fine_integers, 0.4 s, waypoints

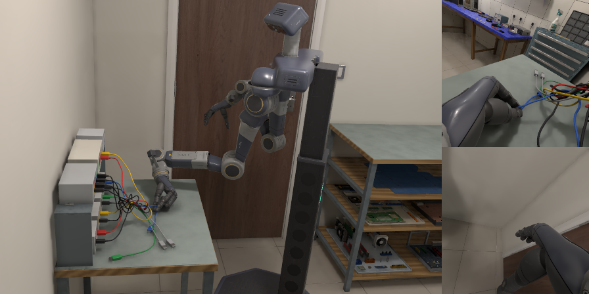R 390 -279 133, 0 0 -100, 100 0 0, 96, tips 15 -12 123, 21 106 124, 4 106 125, -13 107 122, -28 104 102. L 379 435 20, 11 80 -58, 99 -14 0, 0, tips 14 -41 126, 17 -51 125, 6 -44 67, -10 -41 60, -21 -40 55. Base. Camera -224 1760 834, 26 -90 -36, -95 -30 8
38980,-27902,13325,-22205,-22212,-26,9600,1494,-1203,12306,2111,10566,12423,395,10634,12532,-1254,10670,12162,-2815,10437,10222,37872,43502,2045,-17841,-15483,-9147,0,1394,-4122,12562,1672,-5060,12536,636,-4420,6733,-1010,-4105,6020,-2133,-3994,5455,0,0,0

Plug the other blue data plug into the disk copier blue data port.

39007,-27894,13348,-22209,-22215,-51,9600,1492,-1200,12307,2112,10562,12425,393,10631,12533,-1256,10666,12164,-2816,10434,10224,37779,41513,2143,-17822,-15487,-9140,0,1544,-5200,12255,1882,-4096,12211,637,-4420,6704,-1011,-4204,5878,-2133,-4089,5363,2,-1,-1
